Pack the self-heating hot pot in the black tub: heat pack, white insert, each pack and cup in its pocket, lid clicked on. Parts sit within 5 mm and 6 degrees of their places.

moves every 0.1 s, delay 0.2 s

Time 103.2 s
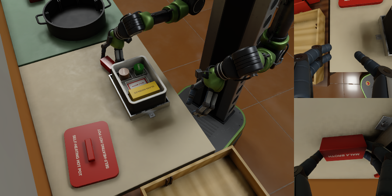C552 R463733485467590472564500423079t500453645i512549647m488549647e558692542 L544698394449577461471527592046t500532645i512469646m488469647e625694456

R501463499500493500500
R504452496500485500500
R509441492500477500500
R516438484500469500500
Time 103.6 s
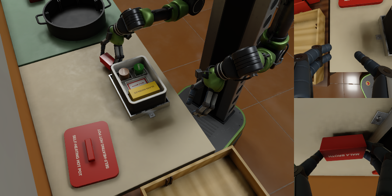C552 R463724484469590471567500426078t500453646i512548647m488548647e557692541 L544698394449577461471527592046t500532645i512469646m488469647e625694456

R523444476500464500500
R530458468500461500500
R535473462500459500500
R539488458500459500500
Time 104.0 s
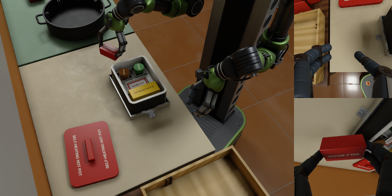C552 R467706479479591463586499449078t500453646i512548647m488548647e556692539 L544698394449577461471527592046t500532645i512469646m488469647e625694456

R541499455500459500500
R543508454499460500500
R544514453499461500500
R540515458499467499500
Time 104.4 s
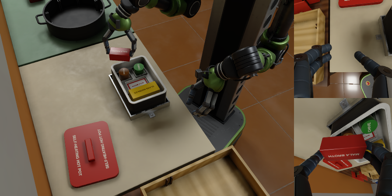C552 R481700463500591458600500501078t500453646i512548647m488548647e552693539 L544698394449577461471527592046t500532645i512469646m488469647e625694456

R531512467500475499500
R520508479499485499500
R511504490499492500500
R505502497
